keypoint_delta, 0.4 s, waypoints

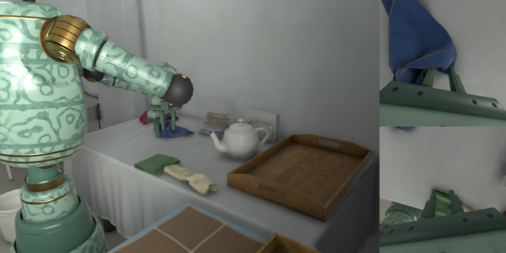R -102 375 1154, -1 100 0, 99 1 -15, 31. L -162 482 1381, 0 100 0, -61 0 -79, 31. Base. Camera 495, -1 31 95, 100 5 0

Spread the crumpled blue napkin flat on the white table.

R500500500 L499503499504499504498499497 B500500500
